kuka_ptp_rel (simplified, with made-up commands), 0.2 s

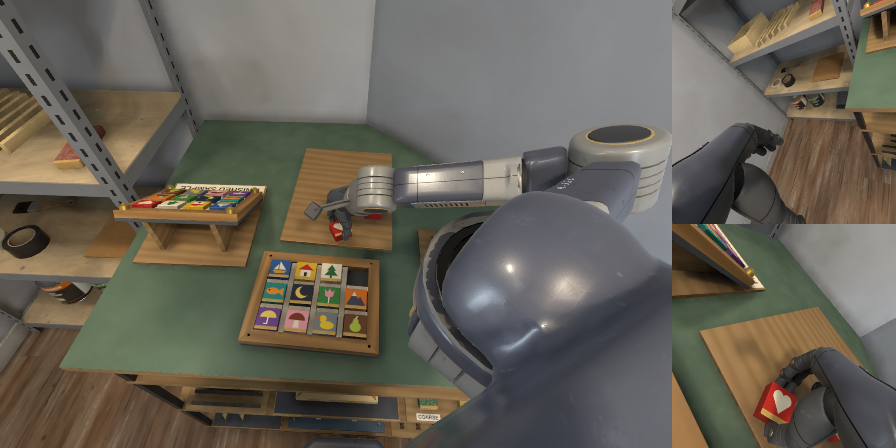R joints 86 86 -114 112 40 -50 69, 433 -385 31, 0 0 -100, 93 -36 0, 40, tips 14 16 125, 24 71 126, 7 71 126, -10 40 66, -21 39 59. L joints 88 63 -54 126 69 -99 20, 373 341 204, 0 0 -100, -100 0 0, 96, tips 15 12 123, 21 -106 124, 4 -106 125, -13 -107 122, -28 -104 102. Torso joints 581. Base. Head -43 49. Camera 89 -53 589, 48 -45 -76, -68 -73 0

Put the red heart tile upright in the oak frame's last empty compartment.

R: GRIP(23.3)
R: SET_thumb({thumb_x 0.8, thumb_y 10.1, thumb_z -1.9})
R: SET_index({index_x 0.2, index_y -4.1, index_z -0.9})
R: SET_middle({middle_x -0.5, middle_y -1.1, middle_z -0.8})
R: SET_ring({ring_x 0.1, ring_y 0.1, ring_z -2.5})
R: SET_little({little_x 0.3, little_y 0.0, little_z -1.3})
